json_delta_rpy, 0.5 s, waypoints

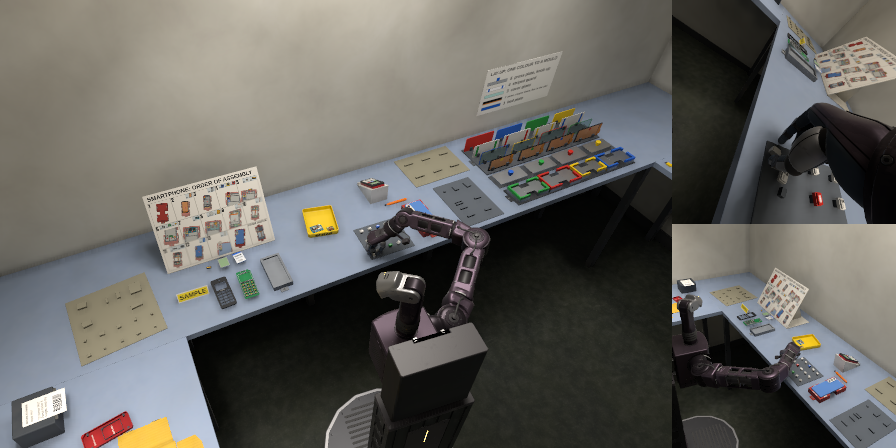R 506 -94 842, 1 5 -100, 20 98 5, 10, tips 13 23 105, 13 55 106, 5 37 62, -8 34 56, -17 33 50. Base. Camera -626 445 2276, 66 -22 -72, -31 -95 1

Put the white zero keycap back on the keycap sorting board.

{"arm": {"position": {"x": -0.2, "y": -0.3, "z": -6.1}, "grip": 0.10, "thumb": {"thumb_x": 0.0, "thumb_y": 3.6, "thumb_z": 0.0}, "index": {"index_x": 0.0, "index_y": -3.5, "index_z": 0.0}, "middle": {"middle_x": 0.0, "middle_y": 0.1, "middle_z": 0.1}, "ring": {"ring_x": 0.0, "ring_y": 0.1, "ring_z": 0.2}, "little": {"little_x": 0.3, "little_y": -0.1, "little_z": -0.1}}}
